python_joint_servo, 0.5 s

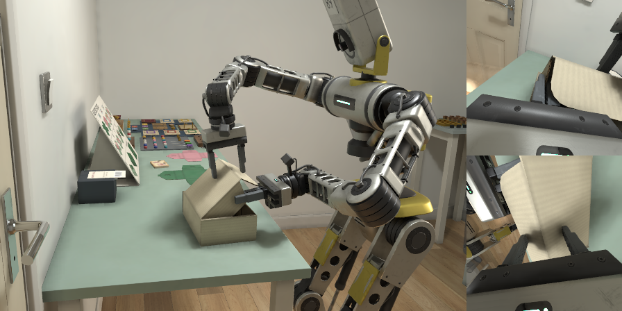R joints 104 6 -106 74 116 -84 -29, 450 14 155, -15 0 -99, 99 4 -15, 69. L joints 54 38 -98 127 -33 -97 101, 452 122 114, 99 8 -14, 9 -99 6, 2. Torso joints 403. Base. Camera 761 1150 497, -27 -93 -25, -96 27 3
right.servo_j([1.819, 0.101, -1.857, 1.286, 2.017, -1.468, -0.503])
right.gripper.move(0.069)
left.servo_j([0.937, 0.665, -1.718, 2.209, -0.568, -1.688, 1.762])
left.gripper.move(0.002)
torso.move(0.403)
base.move(0.000, 0.000, 0.000)

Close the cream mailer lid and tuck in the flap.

right.servo_j([1.816, 0.100, -1.859, 1.285, 2.015, -1.465, -0.503])
left.servo_j([0.945, 0.685, -1.763, 2.273, -0.579, -1.718, 1.735])
left.gripper.move(0.022)
torso.move(0.404)
